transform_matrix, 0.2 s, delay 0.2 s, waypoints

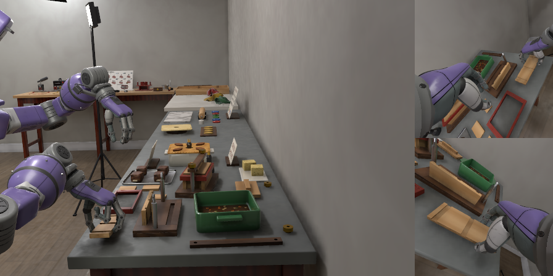R 475 5 39, 4 1 -100, 100 -3 4, 47, tips 15 14 124, 24 76 125, 7 76 125, -10 41 58. L 469 275 224, -2 -3 -100, -87 49 0, 28, tips 15 -26 125, 23 -68 125, 7 -68 126, -10 -41 65. Base. Camera 764 -1039 490, -1 98 -20, 100 0 -3
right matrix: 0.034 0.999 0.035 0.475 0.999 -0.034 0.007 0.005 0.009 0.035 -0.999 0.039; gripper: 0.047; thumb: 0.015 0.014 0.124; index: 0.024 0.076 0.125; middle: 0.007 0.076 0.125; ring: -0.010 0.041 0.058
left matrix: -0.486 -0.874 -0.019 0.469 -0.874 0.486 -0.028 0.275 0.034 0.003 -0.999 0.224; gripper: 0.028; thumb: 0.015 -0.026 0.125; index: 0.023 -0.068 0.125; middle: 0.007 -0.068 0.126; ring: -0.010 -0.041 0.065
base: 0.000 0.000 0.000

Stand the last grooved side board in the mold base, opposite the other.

right matrix: -0.243 0.881 0.406 0.474 0.969 0.241 0.057 0.005 -0.048 0.407 -0.912 0.137; gripper: 0.032; thumb: 0.017 0.037 0.120; index: 0.023 0.064 0.123; middle: 0.006 0.065 0.122; ring: -0.010 0.042 0.056
left matrix: -0.290 -0.954 -0.072 0.472 -0.945 0.297 -0.136 0.236 0.151 0.029 -0.988 0.255; thumb: 0.015 -0.025 0.124; middle: 0.007 -0.069 0.126
